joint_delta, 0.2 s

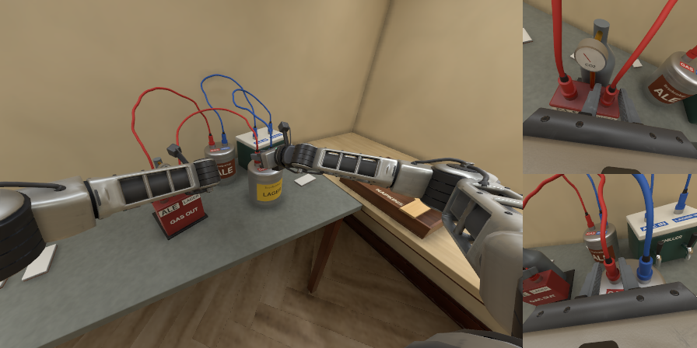R joints 65 57 -73 96 -152 28 53, 641 -253 216, 90 25 -36, 26 -96 0, 31. L joints 87 -3 -105 62 -144 78 100, 648 7 175, 79 29 -54, 35 -94 0, 31. Torso joints 446. Base. Camera 121 -36 518, 76 -33 -56, -40 -92 0

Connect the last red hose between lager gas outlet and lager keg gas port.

R480536522552478508520500 L513506503550499539520500 B500500500
